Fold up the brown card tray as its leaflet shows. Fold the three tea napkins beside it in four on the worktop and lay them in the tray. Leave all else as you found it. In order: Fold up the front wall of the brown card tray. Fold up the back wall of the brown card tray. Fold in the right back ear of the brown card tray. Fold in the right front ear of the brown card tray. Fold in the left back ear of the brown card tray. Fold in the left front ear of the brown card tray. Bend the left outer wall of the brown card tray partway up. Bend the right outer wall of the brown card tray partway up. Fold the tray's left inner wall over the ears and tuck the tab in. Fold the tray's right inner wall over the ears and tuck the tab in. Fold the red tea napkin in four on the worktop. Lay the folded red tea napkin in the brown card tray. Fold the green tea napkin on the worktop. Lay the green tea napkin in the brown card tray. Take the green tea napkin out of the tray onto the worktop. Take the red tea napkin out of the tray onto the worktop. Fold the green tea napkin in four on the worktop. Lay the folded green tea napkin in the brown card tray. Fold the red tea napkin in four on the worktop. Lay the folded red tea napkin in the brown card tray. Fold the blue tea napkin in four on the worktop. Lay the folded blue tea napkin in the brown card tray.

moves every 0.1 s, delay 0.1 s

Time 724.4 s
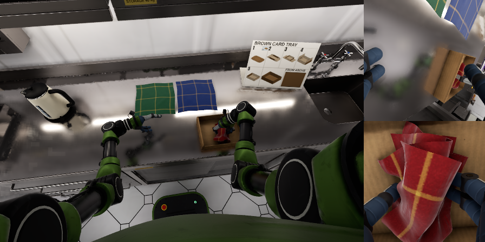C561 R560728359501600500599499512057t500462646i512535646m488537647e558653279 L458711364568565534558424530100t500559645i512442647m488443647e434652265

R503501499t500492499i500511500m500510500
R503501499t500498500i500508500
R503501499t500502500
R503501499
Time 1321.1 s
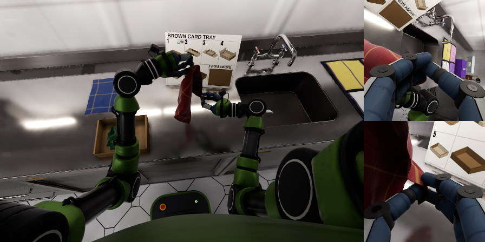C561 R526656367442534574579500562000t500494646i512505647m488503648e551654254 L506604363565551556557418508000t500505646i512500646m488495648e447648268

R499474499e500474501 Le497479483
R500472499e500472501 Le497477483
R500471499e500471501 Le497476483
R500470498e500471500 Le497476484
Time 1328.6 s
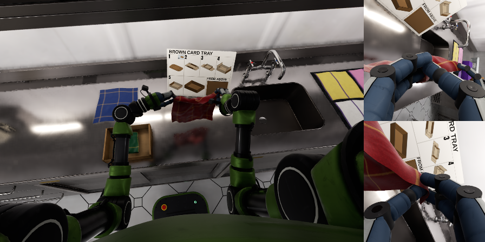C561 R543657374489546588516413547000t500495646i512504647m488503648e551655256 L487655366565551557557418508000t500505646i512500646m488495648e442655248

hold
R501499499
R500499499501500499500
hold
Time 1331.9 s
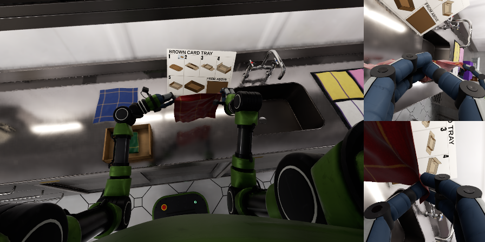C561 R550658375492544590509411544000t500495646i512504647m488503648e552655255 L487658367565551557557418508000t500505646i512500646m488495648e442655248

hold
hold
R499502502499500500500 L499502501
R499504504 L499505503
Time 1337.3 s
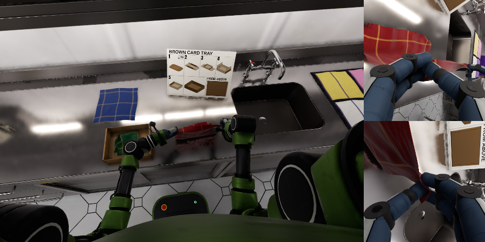C561 R553690351496569572510428569000t500495646i512504647m488503648e550654238 L491690342561556556562422510000t500505646i512500646m488495648e442655225

R494467537510499501500 L494466538501500498500
R494467539510499501500 L494465540
R494467540510499501500 L494466541501500498500
R494468540510499501500 L494467540
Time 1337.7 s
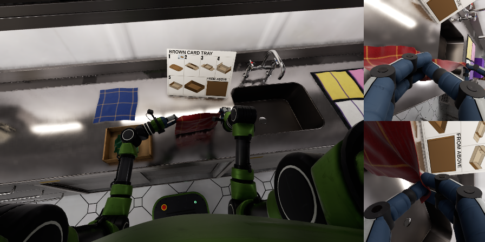C561 R551680363495561579510422561000t500495646i512504647m488503648e551655247 L489680354563554556560421509000t500505646i512500646m488495648e442655235

R494470538509499501500 L494469539500500498500
R495472536508499501500 L494472536
R495474533507499500500 L494474534500499499500
R495477531507499500500 L495477531501499499500
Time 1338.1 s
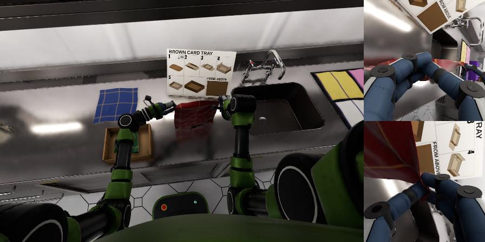C561 R549670375493553584510416554000t500495646i512504647m488503648e552655256 L487670366564553556559419509000t500505646i512500646m488495648e442655247

R495479528506499500500 L495479528
R496482525505499500500 L496481525501500499500
R497484522504499500500 L496483522
R498489515 L497489515500500499500
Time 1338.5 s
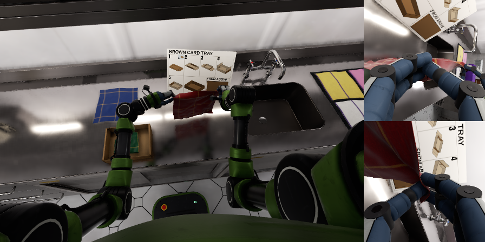C561 R548663385492548588510413548000t500495646i512504647m488503648e552655264 L486663376564552557558419509000t500505646i512500646m488495648e442653256

R499493508502500500500 L498493508
hold
hold
hold
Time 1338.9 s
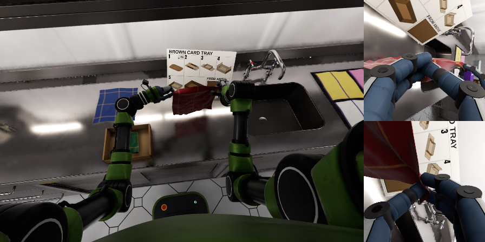C561 R547661389492546589510412546000t500495646i512504647m488503648e552654268 L485661380564551557557418509000t500505646i512500646m488495648e442652260

hold
L500500499
hold
hold
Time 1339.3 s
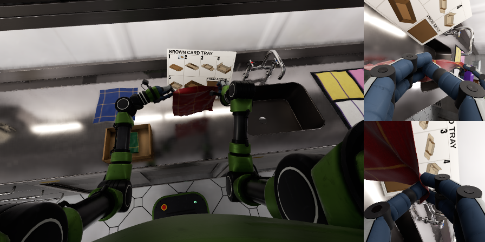C561 R547661389492545589510412546000t500495646i512504647m488503648e552654268 L485661380564551557557418509000t500505646i512500646m488495648e442652260

L500499499
hold
hold
hold
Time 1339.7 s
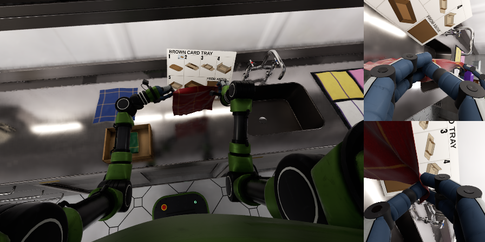C561 R547661389492546589510412546000t500495646i512504647m488503648e552654268 L485661380564551557557418509000t500505646i512500646m488495648e442652260

hold
hold
R498505490499500499500 L498505490
R495511481498501499500 L497511481500501501500
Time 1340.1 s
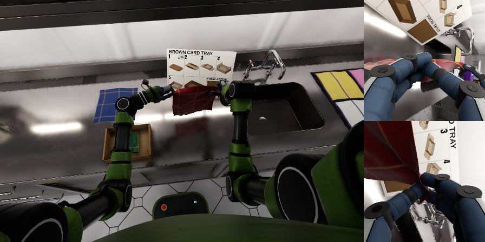C561 R547661389492546589510412546000t500495646i512504647m488503648e552654268 L485661380564551557557418509000t500505646i512500646m488495648e442652260

R493516468497501499500 L494518468
R491518459496501499500 L492519459500501501500
R491520452495501499500 L491521452499500501500
R491521449495501499500 L492521449
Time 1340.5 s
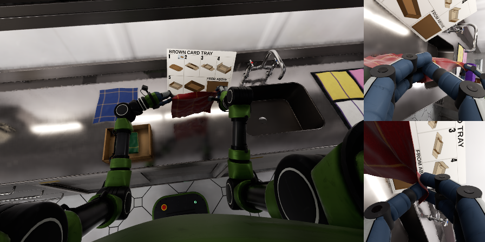C561 R546665381493548587509413549000t500495646i512504647m488503648e551655260 L484665372564552557558419509000t500505646i512500646m488495648e441654253

R493523449494501499500 L494523448499500502500
R496524450494501500500 L497525450
R500527453493501500500 L500528453
R503529457493501500500 L503530456500500502500
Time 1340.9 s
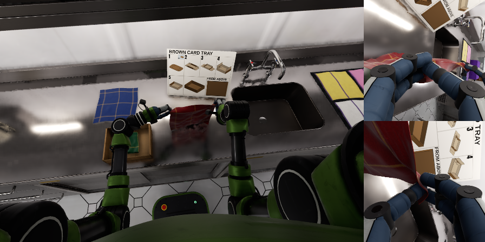C561 R544672366495553584509416554000t500495646i512504647m488503648e552655247 L482672358563553556559420510000t500505646i512500646m488495648e442655238

R505531461493501499500 L505531460
R507532464492501499500 L507532463499500502500
R508532466492501499500 L508532466
R508531469492501499500 L508532469
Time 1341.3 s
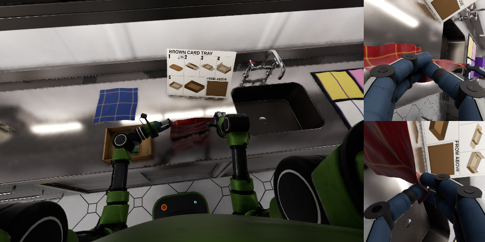C561 R545682354496559580509420560000t500495646i512504647m488503648e552654235 L483682345562554556560421510000t500505646i512500646m488495648e443655226

R507530472492501499500 L507531472499500502500
R506529475492501499500 L506529475
R505526479491501499500 L506526479499500502500
R505522483491501499500 L505523482
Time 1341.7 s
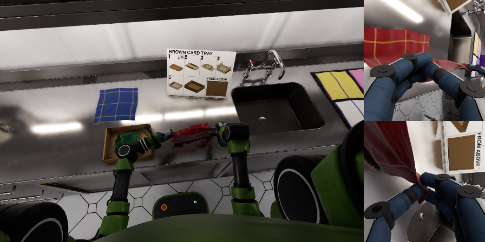C561 R547692345497566575509426566000t500495646i512504647m488503648e552652229 L485692336561556556562422511000t500505646i512500646m488495648e443654219

R503516488491500499500 L503517487499500502500
R502511492492500498500 L502512491
R501506495494500499500 L501507494
hold
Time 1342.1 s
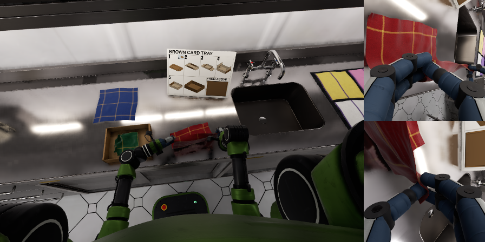C561 R548698341498573568509432573000t500495646i512504647m488503648e552652229 L486698332560558555563423511000t500505646i512500646m488495648e442653217

hold
hold
hold
hold
hold
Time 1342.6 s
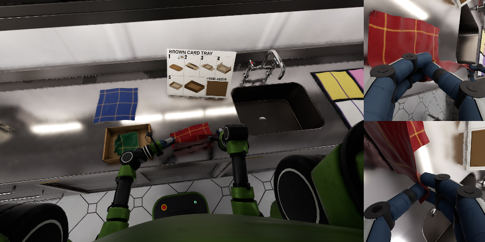C561 R548699340499575566509434575000t500495646i512504647m488503648e552652230 L487699331560558555563424512000t500505646i512500646m488495648e442653216

R498500504499500500500 L499501502500500501500
R497501509498500500500 L498502505499499502500
R496503514 L498504507
R495504517497500501500 L498505509498499502500
R495505519497500501500 L497506510498499503500
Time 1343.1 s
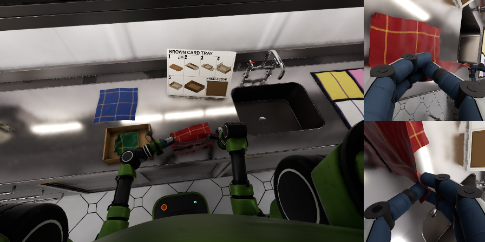C561 R548699342499576565509435576000t500495646i512504647m488503648e552653233 L486700332559559555564424512000t500505646i512500646m488495648e442653217

R494505520496499501500 L497507511497499504500
R494507520496499501500 L496508511497499504500
R493508521495499501500 L497509511497499504500
R493510523495500501500 L496511512497499504500
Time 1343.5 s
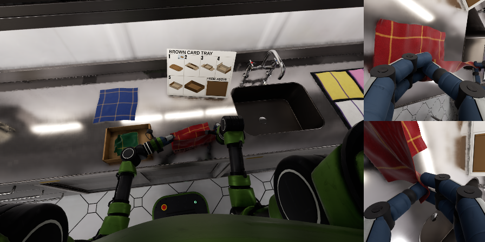C561 R546701348498578562509438578000t500495646i512504647m488503648e552655241 L485702335556563554567427515000t500505646i512500646m488495648e442654220

R493512524494500501500 L496513514496499504500
R493514524494500502500 L496515514496499504500
R492516524494500502500 L496517514496499504500
R492517522493500502500 L496518514496500505500
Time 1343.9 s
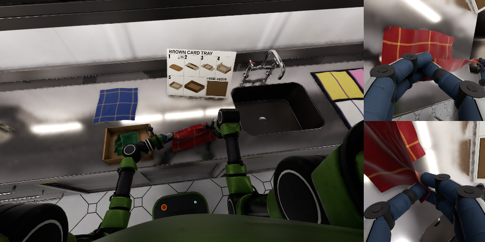C561 R544705355497582557510443582000t500495646i512504647m488503648e551655252 L484706340553567552569430519000t500505646i512500646m488495648e442655225

R493517520493501502500 L496518513496500505500
R494516517492501502500 L497517511496500504500
R495515515492501502500 L497515509496500503500
R495514513491501502500 L497513508496501503500
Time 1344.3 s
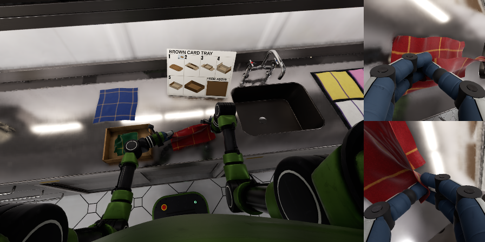C561 R541711362495586551511450586000t500495646i512504647m488503648e551655262 L483712344550572549573435522000t500505646i512500646m488495648e442655231

R496512511491501502500 L498512507496501503500
R497511509490501502500 L498511506
R497510507490501502500 L498510505497501502500
R498509506490502503500 L499509504
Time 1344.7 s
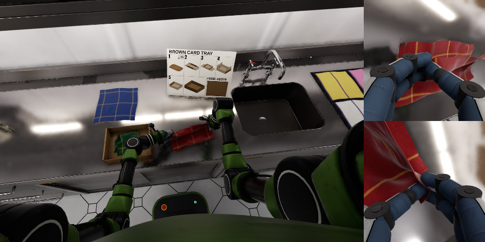C561 R540715366494590542513459590000t500495646i512504647m488503648e550653272 L482716346548575545575438524000t500505646i512500646m488495648e442655236

R498507505491502503500 L499507503498501502500
R499504503
R499502501 L499502500499500501500
R500500499499500500500
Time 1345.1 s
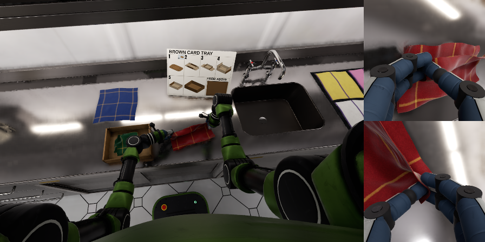C561 R539718367492594533516468593000t500495646i512504647m488503648e550651279 L482719348547577543576440525000t500505646i512500646m488495648e442655238

R500500499
R500499499 L500499499
hold
hold
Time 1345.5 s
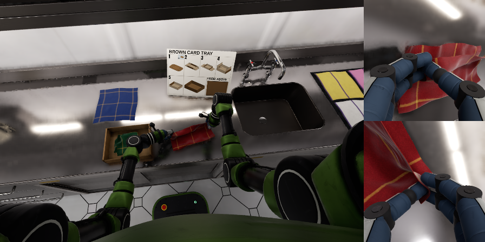C561 R539718368492594532516469594000t500495646i512504647m488503648e550651280 L481719348547577543576440525000t500505646i512500646m488495648e442655239

hold
R500496497503500499500 L500496498501500499500
R501492496506499499500 L501492497
R501489493508499498500 L501489495502500498500
R502487492510499498500 L501487494502500498500
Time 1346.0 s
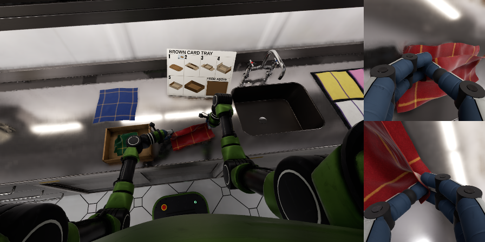C561 R539717367492593535515466593000t500495646i512504647m488503648e550652278 L482718347547577544576439525000t500505646i512500646m488495648e442655238

R502486491510499498500 L502487493503500498500
R503485490511499498500 L502486493503500498500
R503484488511498498500 L502485492504500498500
R504484486511498497500 L502483492504500497500
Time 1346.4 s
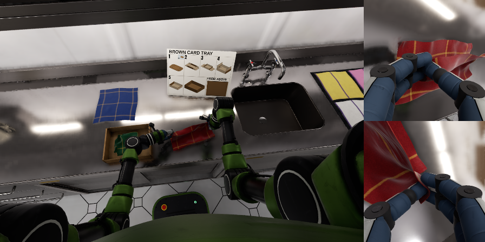C561 R540713365494589545514456589000t500495646i512504647m488503648e551654270 L482714346549574546574437523000t500505646i512500646m488495648e442655235

R505482484511499497500 L503482489504500496500
R506481482511499497500 L503480488504499496500
R506479478510499498500 L504478485505499495500
R507478475510499498500 L504477483505500495500
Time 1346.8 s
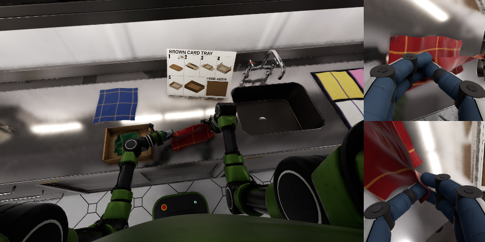C561 R542707361495583555511445583000t500495646i512504647m488503648e551655260 L483708343551571549572434521000t500505646i512500646m488495648e442655230

R509480473509500498500 L505479482505501495500
R509483472507500498500 L505481481505501495500
R509487472505501498500 L505486480505501495500
R509490472 L505489480505502495500
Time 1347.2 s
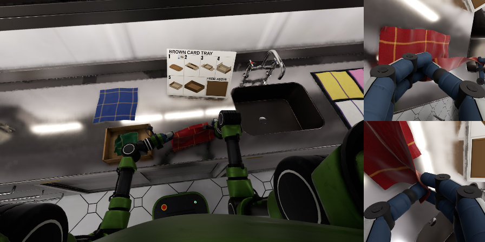C561 R544701353497578562509438578000t500495646i512504647m488503648e552655247 L485702338555565552568429517000t500505646i512500646m488495648e442654224

R508493474502501498500 L505493480504502495500
R508495476 L504495481503502496500
R506498479 L504498482
R505500482 L503500485
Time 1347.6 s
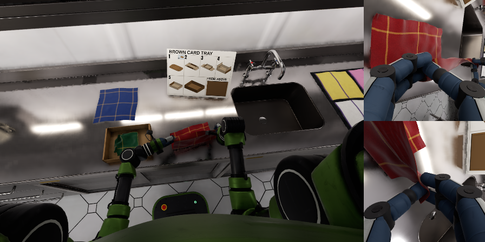C561 R547699345499577564509436577000t500495646i512504647m488503648e552654238 L486700332559560554565425512000t500505646i512500646m488495648e442654218

R504503486499500500500 L503503487
R503505488 L503505489
R502506491498500500500 L502507490
R502508492497500500500 L502508491
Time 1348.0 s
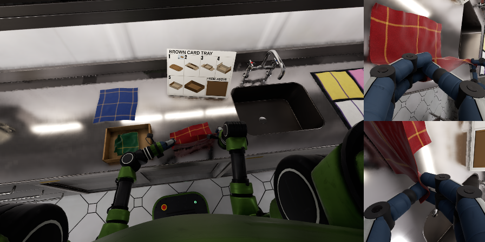C561 R548700341499577564509437577000t500495646i512504647m488503648e552653234 L487700329560559554565425512000t500505646i512500646m488495648e442653215

R501509494 L502509492500501501500
R501509495497500501500 L502508493
L501506495
L500503497500500501500
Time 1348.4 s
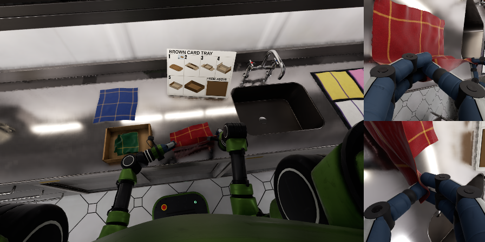C561 R549703339498579561509439579000t500495646i512504647m488503648e552653233 L488703326560560553565425511000t500505646i512500646m488495648e442653214

R500501498
hold
L500500499
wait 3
R499499505 L499501502499499500500
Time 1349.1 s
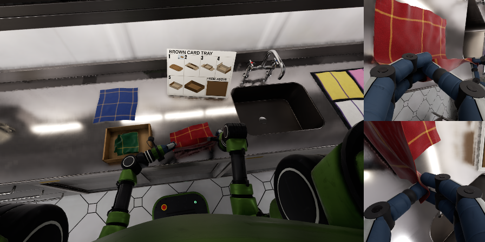C561 R549704339498579561509440579000t500495646i512504647m488503648e551653233 L488704326559560554566426511000t500505646i512500646m488495648e442652213

R497500510 L498502505499499501500
R495500516499500500500 L497503508499498501500
R494500518 L497504510499498502500
R493501520 L497505511498498502500
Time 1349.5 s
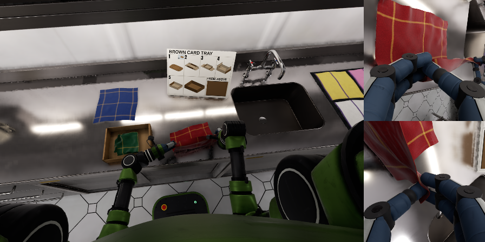C561 R548704342498580560509440579000t500495646i512504647m488503648e552654236 L487705328558561554566426513000t500505646i512500646m488495648e442653215

R493501521499500501500 L497505512
R493502522498499501500 L496506513497499502500
R493503524498499501500 L495507513497498502500
R492505524497499501500 L495509514497498503500
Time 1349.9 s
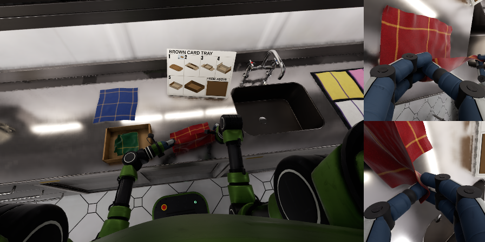C561 R546704349497581559509441580000t500495646i512504647m488503648e552655243 L486707331556564553567428516000t500505646i512500646m488495648e442653218

R491506524497500501500 L495510515497499504500
R491509524496500502500 L496511516496499504500
R491512523495500502500 L495512516496499504500
R492515522493500502500 L496513515496499504500
